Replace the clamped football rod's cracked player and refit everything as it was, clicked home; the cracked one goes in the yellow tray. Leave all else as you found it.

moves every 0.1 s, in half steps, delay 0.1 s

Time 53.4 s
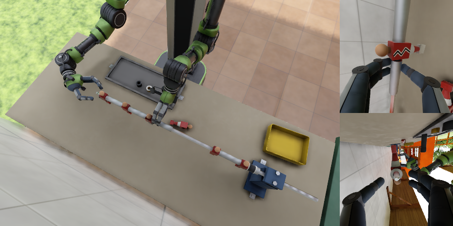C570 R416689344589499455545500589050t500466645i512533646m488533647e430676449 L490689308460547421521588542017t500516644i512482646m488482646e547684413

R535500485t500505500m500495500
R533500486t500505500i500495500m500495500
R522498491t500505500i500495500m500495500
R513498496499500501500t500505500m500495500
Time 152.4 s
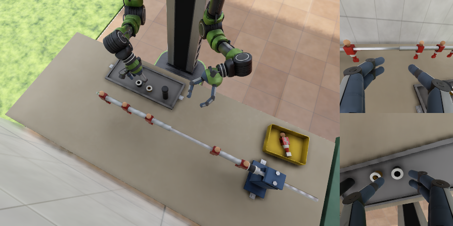C570 R461704370500600500420500560052t500465645i512534647m488534646e456684459 L531677329442534426421500562051t500535645i512466647m488466647e556686438

R499516501t500504500i500496500m500496500
R499532501t500505500i500495500m500495500
R499542501t500505500i500495500m500495500
R500538503t500505500i500495500m500495500
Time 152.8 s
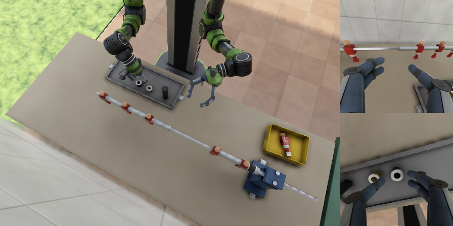C570 R461708370500600500420500560044t500470646i512530647m488530647e457684461 L531677329442534426421500562051t500535645i512466647m488466647e556686438

R500526503t500505500i500495500m500495500
Rt500505500i500495500m500495500
Rt500505500i500495500m500495500
Rt500505500i500495500m500495500
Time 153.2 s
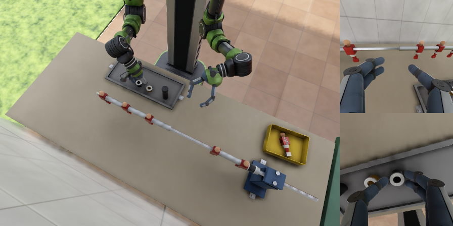C570 R461712370500600500420500560032t500475646i512524647m488525647e457684462 L531677329442534426421500562051t500535645i512466647m488466647e556686438

Rt500505500i500495500m500495500
Rt500505500i500495500m500495500
Rt500501500i500499500m500495500
Rt500503499i500498499m500499499
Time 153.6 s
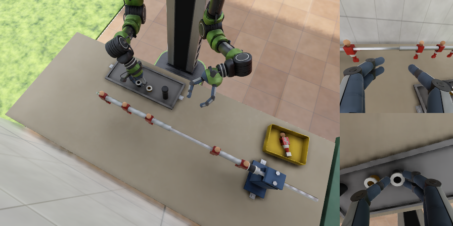C570 R461712370500600500420500560025t500479646i512521647m488521647e457684462 L531677329442534426421500562051t500535645i512466647m488466647e556686438

Rt500506497i500495498m500497498
Rt500510497i500493498m500495498
Rt500509497i500493498m500494498
hold
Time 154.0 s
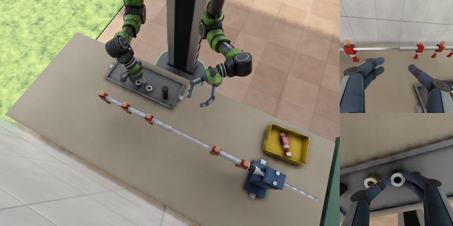C570 R461712370500600500420500560023t500480645i512521647m488521646e457684462 L531677329442534426421500562051t500535645i512466647m488466647e556686438

R497482503499502499500i500492498
R493448501500504494500
R472426499504514480500
R443424498509526459500
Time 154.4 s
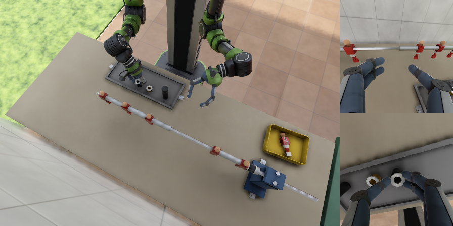C570 R460706370504600500422503562023t500480645i512521647m488521646e456684460 L531677329442534426421500562051t500535645i512466647m488466647e556686438

R417438498514538441500
R401450498516544431500
R398458498516546429500
R398460498516548429500
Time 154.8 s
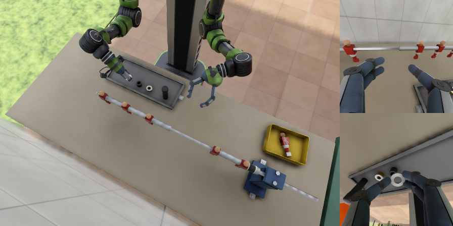C570 R446696369539592503443521579023t500480645i512520647m488521646e447682454 L531677329442534426421500562051t500535645i512466647m488466647e556686438

R401464498517548427500
R403466494517548427500
R407472487516548429500
R415476478516546429500
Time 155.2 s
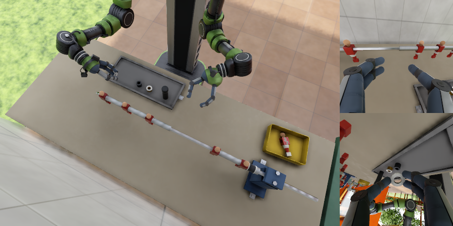C570 R431690368573568496478530593023t500480645i512520647m488521646e437679453 L531677329442534426421500562051t500535645i512466647m488466647e556686438

R424484467516546429500
R433492453516548429500
R442500439516548429500
R449506427516548429500
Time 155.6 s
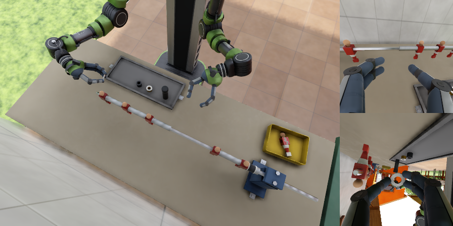C570 R419688360591534478515522596023t500480645i512520647m488521646e431677452 L531677329442534426421500562051t500535645i512466647m488466647e556686438

R459512423517546433500
R468514426515542440500
R478512444510532455500
R489506467
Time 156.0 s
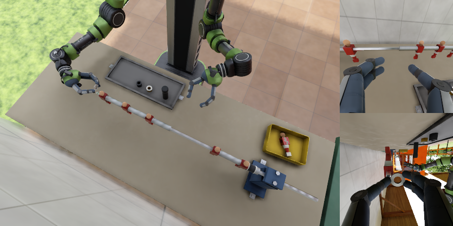C570 R413689348591503458542503591023t500480645i512520647m488521646e429675450 L531677329442534426421500562051t500535645i512466647m488466647e556686438

R496502484502508490500
hold
R503498500
hold
